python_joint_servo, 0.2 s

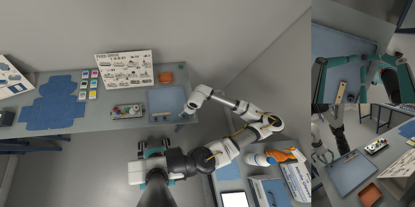R joints 93 77 -95 131 -95 85 67, 348 -270 847, 0 0 -100, -97 23 0, 27, tips 0 -20 199, 17 10 200, -17 10 200. Torso joints 290. Base. Camera 106 -17 1789, 36 -4 -93, -12 -99 -1
arm.servo_j([1.631, 1.347, -1.658, 2.279, -1.656, 1.489, 1.167])
arm.gripper.move(0.027)
arm.move_thumb(0.000, -0.020, 0.199)
arm.move_index(0.017, 0.010, 0.200)
arm.move_middle(-0.017, 0.010, 0.200)
torso.move(0.290)
base.move(0.000, 0.000, 0.000)

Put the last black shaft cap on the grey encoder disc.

arm.servo_j([1.616, 1.346, -1.666, 2.279, -1.673, 1.474, 1.169])
arm.gripper.move(0.026)
